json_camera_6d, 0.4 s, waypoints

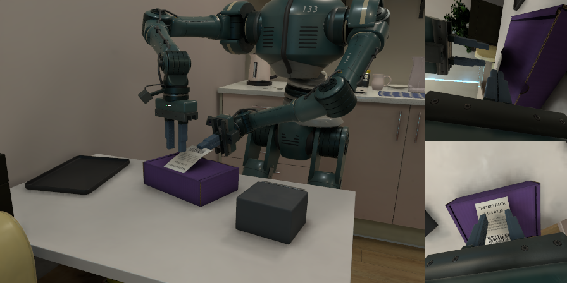R -94 11 932, -2 97 24, -74 -17 65, 34. L -29 17 996, -65 38 -66, 12 91 40, 0. Base. Camera 377, 1 -97 -26
{"right": {"position": [-0.094, 0.011, 0.932], "rotation": [-0.668, 0.168, -0.725, -0.744, -0.172, 0.646], "gripper": 0.034}, "left": {"position": [-0.029, 0.017, 0.996], "rotation": [-0.754, -0.176, 0.633, 0.120, 0.910, 0.397], "gripper": 0.000}, "base": [0.000, 0.000, 0.000]}

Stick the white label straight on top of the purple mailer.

{"right": {"position": [-0.086, 0.049, 0.938], "rotation": [-0.668, 0.167, -0.725, -0.744, -0.171, 0.646], "gripper": 0.034}, "left": {"position": [-0.025, 0.033, 1.004], "rotation": [-0.753, -0.176, 0.634, 0.122, 0.910, 0.397], "gripper": 0.000}, "base": [0.000, 0.000, 0.000]}
